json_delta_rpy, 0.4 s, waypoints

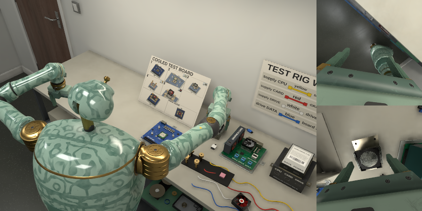R 624 -431 904, -1 0 -100, -25 -97 0, 96. L 396 339 1064, 0 0 -100, 0 -100 0, 110. Base. Camera -532 -437 1981, 73 22 -64, 27 -96 -2

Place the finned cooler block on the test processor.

{"right": {"position": {"x": 0.4, "y": 0.7, "z": -26.1}, "rotation": {"roll": 0.0, "pitch": -0.1, "yaw": 0.0}}, "left": {"position": {"x": -0.2, "y": 0.1, "z": 0.1}}, "base": {"forward": 0.1, "left": 0.0, "turn_left": 0.0}}
